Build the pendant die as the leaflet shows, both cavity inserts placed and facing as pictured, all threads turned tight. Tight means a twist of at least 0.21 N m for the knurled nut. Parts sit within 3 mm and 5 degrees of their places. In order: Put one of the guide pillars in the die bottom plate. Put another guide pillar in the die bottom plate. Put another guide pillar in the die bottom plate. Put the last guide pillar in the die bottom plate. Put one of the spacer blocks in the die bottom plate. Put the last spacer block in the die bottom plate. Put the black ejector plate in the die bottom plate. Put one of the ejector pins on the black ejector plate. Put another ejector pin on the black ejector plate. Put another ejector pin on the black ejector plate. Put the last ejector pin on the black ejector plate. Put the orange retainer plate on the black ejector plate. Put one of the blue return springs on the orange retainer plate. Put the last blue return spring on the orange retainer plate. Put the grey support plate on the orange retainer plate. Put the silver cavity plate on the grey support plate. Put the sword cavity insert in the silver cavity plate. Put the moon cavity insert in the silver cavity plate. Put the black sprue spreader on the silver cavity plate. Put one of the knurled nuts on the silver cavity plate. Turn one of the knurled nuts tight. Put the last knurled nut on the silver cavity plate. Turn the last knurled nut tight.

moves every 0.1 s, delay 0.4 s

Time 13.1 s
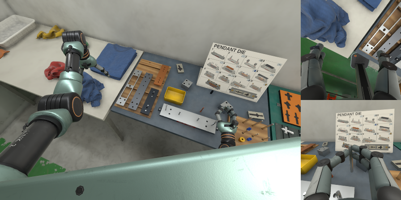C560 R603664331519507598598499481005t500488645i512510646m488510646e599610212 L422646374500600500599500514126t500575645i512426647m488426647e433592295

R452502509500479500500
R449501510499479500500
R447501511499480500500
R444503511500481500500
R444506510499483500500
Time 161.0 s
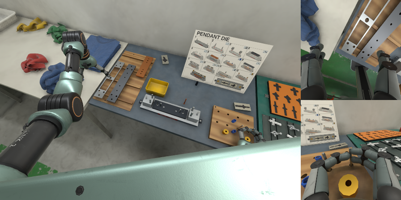C560 R636669303557504582582500443000t500490630i512507630m488507631e603603207 L422646374500600500599500514126t500575645i512426647m488426647e433592295

Ri500496498
R500491499t500506497
R500478499
R490468497500499500500
R474464493500497500500
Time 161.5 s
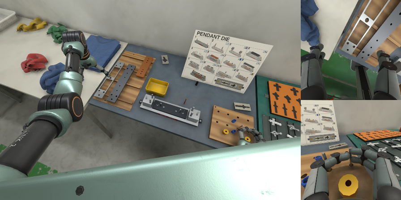C560 R636669303557504582582500443000t500490629i512507630m488507631e603603207 L422646374500600500599500514126t500575645i512426647m488426647e433592295

R458469490501494500500
R446481488501490499500
R440491488501488499500
R438495490501486499500
R438496493501483500500
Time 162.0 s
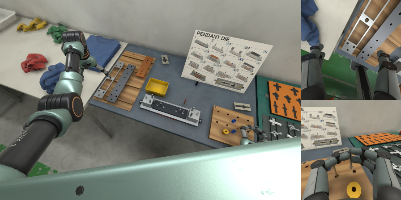C560 R631658302555505583583500445000t500490630i512507630m488507631e609594202 L422646374500600500599500514126t500575645i512426647m488426647e433592295

R438497497501482500500
R438497502501480500500
R439497507501479500500
R440498512501478500500
R443498518501478500500
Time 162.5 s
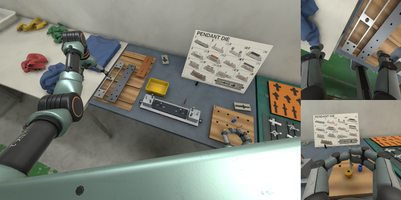C560 R600651297536503593593500464000t500490630i512507630m488507631e593593188 L422646374500600500599500514126t500575645i512426647m488426647e433592296

R443497526501478500500
R446498531500479500500
R451498534500480500500
R456498536500482500500
R459498538500485500500
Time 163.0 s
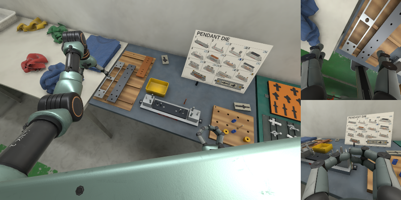C560 R567650303501501600600500499000t500490630i512507630m488507631e578597185 L422646374500600500599500514126t500575645i512426647m488426647e433592296

R459498541500486500500
R460501542500487501500
R462510542499489501500
R467520537499491500500
R481529521
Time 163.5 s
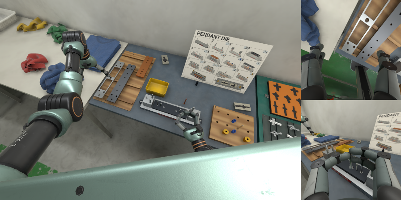C560 R541648321469500595595500531000t500490630i512507630m488507631e569611196 L422646374500600500599500514126t500575645i512426647m488426647e433592295

R494531507
R500521500
R500507499
R500502499
hold
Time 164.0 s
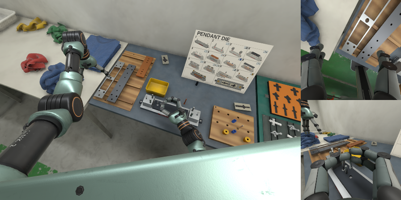C560 R523655340453499588588500547000t500490630i512507630m488507631e560623216 L422646374500600500599500514126t500575645i512426647m488426647e433592295

hold
hold
hold
Rt500506495i500497499m500494497
R500500499499500499500
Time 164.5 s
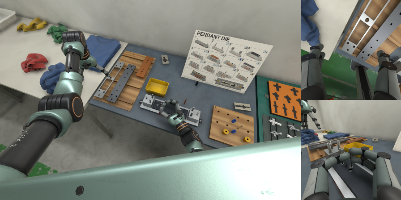C560 R523661340453500588588500547000t500490630i512507630m488507631e560624219 L422646374500600500599500514126t500575645i512426647m488426647e433592295

R501502499
R501502499
R500502499
R500502499
hold
R500500499
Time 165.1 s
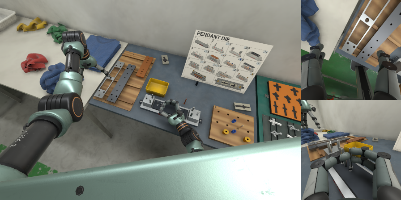C560 R523662340453501588588500547000t500490629i512507631m488507631e560624219 L422646374500600500599500514126t500575645i512426647m488426647e433592295

R500501499
hold
R500499499
hold
hold
hold
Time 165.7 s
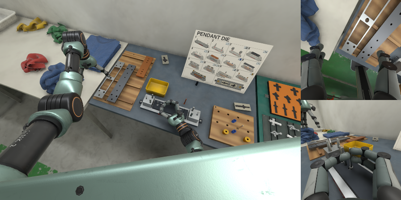C560 R523663340453501588588500547000t500490629i512507631m488507631e560624220 L422646374500600500599500514126t500575645i512426647m488426647e433592295

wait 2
R501499499
R501498499
R501496499
R500496499
hold
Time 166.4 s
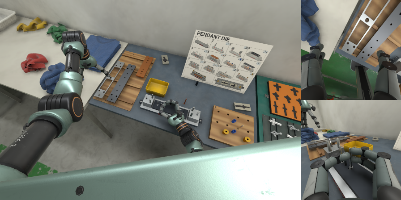C560 R523663340453501588588500547000t500490629i512507631m488507631e560624219 L422646374500600500599500514126t500575645i512426647m488426647e433592295

hold
R501500499
R501502499
R500502499
R500502499
hold
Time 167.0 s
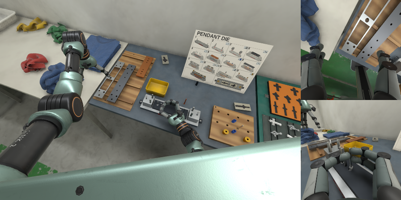C560 R523662340453501588588500547000t500490629i512507631m488507631e560624219 L422646374500600500599500514126t500575645i512426647m488426647e433592295

R500501499
R500502499
R500499499
Rt500505497i500496498m500493496
hold
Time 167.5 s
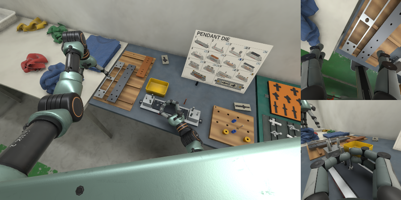C560 R523663340453501588588500547000t500490629i512507631m488507631e560624220 L422646374500600500599500514126t500575645i512426647m488426647e433592295

hold
hold
hold
hold
R500498499
R500497499
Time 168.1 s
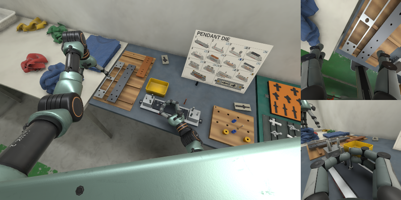C560 R523663340453501588588500547000t500490629i512507631m488507631e560624219 L422646374500600500599500514126t500575645i512426647m488426647e433592295

R501496499
hold
R500499499501500500500
hold
R500501500
R500502499
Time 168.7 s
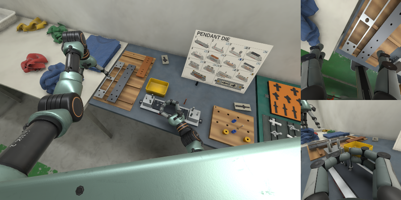C560 R523662340453501588588500547000t500490629i512507631m488507631e560623219 L422646374500600500599500514126t500575645i512426647m488426647e433592295

R500502499
hold
R500500499
R501501499
hold
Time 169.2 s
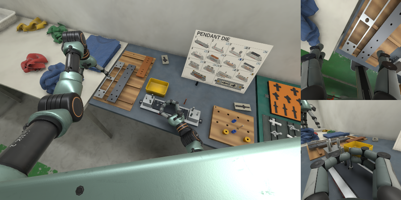C560 R523663340453500588588499547000t500490629i512507631m488507631e560624219 L422646374500600500599500514126t500575645i512426647m488426647e433592295

R500502499
hold
R501499499
hold
hold
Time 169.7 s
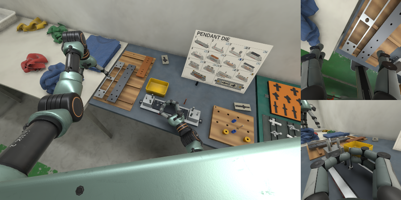C560 R523663340453500588588499547000t500490629i512507631m488507631e560624220 L422646374500600500599500514126t500575645i512426647m488426647e433592295

hold
hold
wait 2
R500497499
R500496499
R500496499
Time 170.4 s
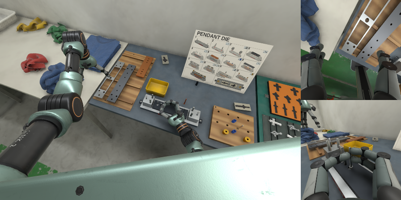C560 R523663340453500588588499547000t500490629i512507631m488507631e560624220 L422646374500600500599500514126t500575645i512426647m488426647e433592295

hold
hold
R499501500
R499502500
R500502499
R501501499
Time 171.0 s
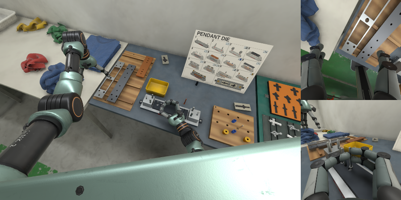C560 R523662340453500588588499547000t500490629i512507631m488507631e560624219 L422646374500600500599500514126t500575645i512426647m488426647e433592295

R501501499
hold
R500501499
hold
R500499499
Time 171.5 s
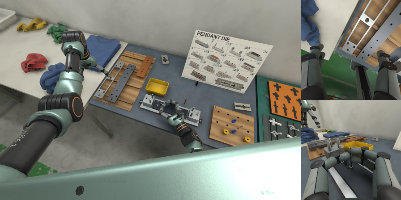C560 R523663340453500588588500547000t500490629i512507631m488507631e560624220 L422646374500600500599500514126t500575645i512426647m488426647e433592295

hold
hold
hold
hold
hold
hold
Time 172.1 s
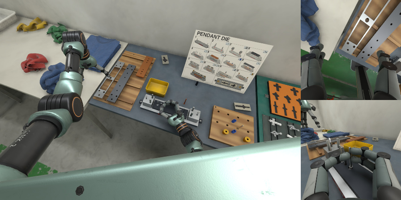C560 R523663340453500588588499547000t500490629i512507631m488507631e560624220 L422646374500600500599500514126t500575645i512426647m488426647e433592295

R500498499
R500497499
R500496499
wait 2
R501499499
R501500499
R500501499
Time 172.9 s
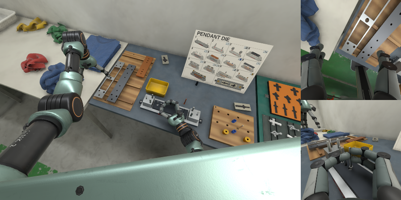C560 R523662340453500588588499547000t500490630i512507631m488507631e560624219 L422646374500600500599500514126t500575645i512426647m488426647e433592295

R500502499
hold
R500501499
hold
R501501499
R501502499
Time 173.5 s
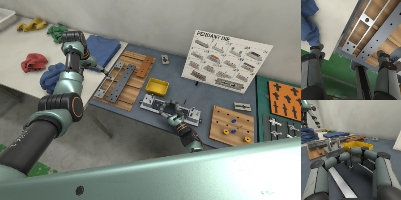C560 R523663340453500588588499547000t500490629i512507631m488507631e560624220 L422646374500600500599500514126t500575645i512426647m488426647e433592295

R500499499
hold
hold
Rt500505498i500496497m500493495
hold
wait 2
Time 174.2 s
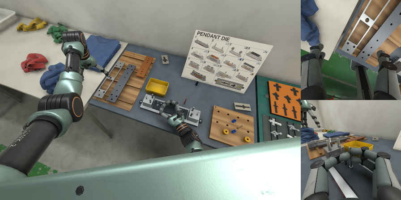C560 R523663340453501588588499547000t500490630i512507631m488507631e560624220 L422646374500600500599500514126t500575645i512426647m488426647e433592295

R500498500
R500496500t500507496m500495498
Rt500506496i500498500m500497501
R501497499t500504497m500498501
Rt500504497i500498500
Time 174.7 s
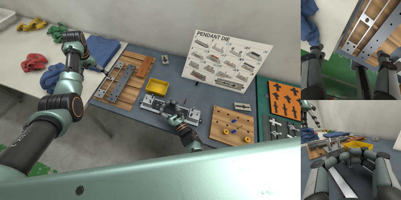C560 R523663340453500588588499547000t500489631i512505629m488505629e560624220 L422646374500600500599500514126t500575645i512426647m488426647e433592295

R500500499i500498500
R500502499i500498500
R500502500
R500501500t500503498i500499500m500499500
R500501499t500501500i500501501m500501501
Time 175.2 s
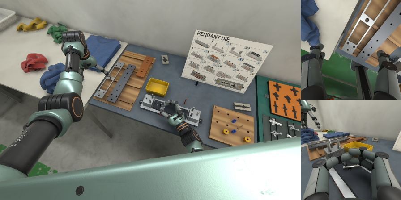C560 R523662340453500588588499547000t500494629i512503628m488502629e560624219 L422646374500600500599500514126t500575645i512426647m488426647e433592295

hold
R500501499
R500501499
R500501499
hold
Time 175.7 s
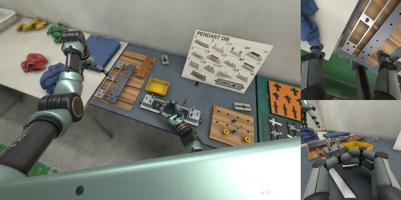C560 R523663340453500588588499547000t500493629i512503629m488502629e560624220 L422646374500600500599500514126t500575645i512426647m488426647e433592295

R501501499
hold
R500500499
hold
hold
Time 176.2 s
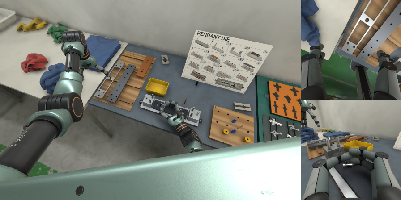C560 R523664340453500588588500547000t500493630i512503630m488503629e560624220 L422646374500600500599500514126t500575645i512426647m488426647e433592295

hold
R500485499t500500499i500501500m500501501
R501472499t500496500i500506501m500506502
R501479499t500491500i500511501m500511501
Rt500491500i500511501m500512501
Rm500509500
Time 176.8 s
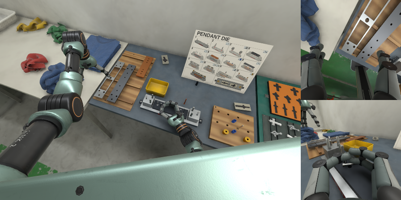C560 R523664340453500588588499547000t500493630i512503630m488503629e560624220 L422646374500600500599500514126t500575645i512426647m488426647e433592295

R500499500
hold
B498501502
B489505511
B476511524
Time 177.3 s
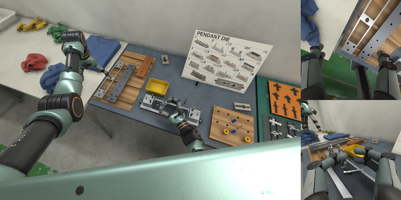C560 R523657340453501588588499547014t500484629i512515631m488515631e560623217 L422646374500600500599500514126t500575645i512426647m488426647e433592295

B463517536
B453522545
B447524551
B446524553
B446524554
